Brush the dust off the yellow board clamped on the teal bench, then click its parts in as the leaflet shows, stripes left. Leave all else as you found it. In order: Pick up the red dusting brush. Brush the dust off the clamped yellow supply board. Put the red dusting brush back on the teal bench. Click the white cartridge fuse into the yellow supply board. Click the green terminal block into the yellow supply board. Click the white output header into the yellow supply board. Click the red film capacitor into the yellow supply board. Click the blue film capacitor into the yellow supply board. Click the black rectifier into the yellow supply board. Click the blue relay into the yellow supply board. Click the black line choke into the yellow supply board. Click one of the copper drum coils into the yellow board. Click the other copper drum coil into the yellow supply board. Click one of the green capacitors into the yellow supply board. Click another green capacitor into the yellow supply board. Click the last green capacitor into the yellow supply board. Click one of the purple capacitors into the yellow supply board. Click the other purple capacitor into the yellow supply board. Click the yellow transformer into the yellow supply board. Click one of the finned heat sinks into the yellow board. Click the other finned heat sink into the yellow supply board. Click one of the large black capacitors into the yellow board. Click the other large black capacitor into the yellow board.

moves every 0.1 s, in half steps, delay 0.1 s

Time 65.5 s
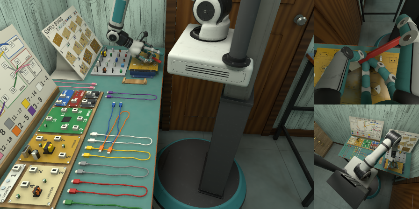C539 R494656549579560509454569445009t500486645i589471645m505510645r491508645l411471645e483528517

R501498490
R501500490
R500500488
R502498487
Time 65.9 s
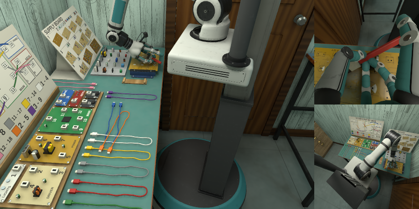C539 R494656546579560509454569445009t500486645i589471645m506510645r492508645l411471645e483527516

R503498489
R502500492
R501500490
R501498490m498469479r506485491
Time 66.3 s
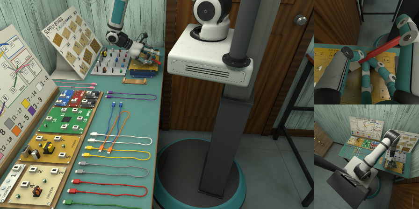C539 R494656544579560509454569445009t500486645i589471645m506510645r492508645l411471645e482527515

R501498490
R501500490
R501500490
R503500489
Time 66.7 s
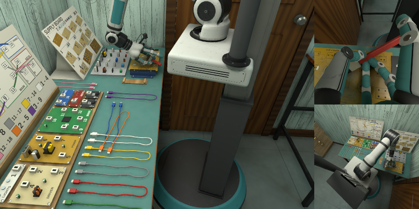C539 R493656542579560509454569445009t500486645i589471645m506510645r492509645l411471645e482526514

R503498489
R501498490
R501500490
R501500490
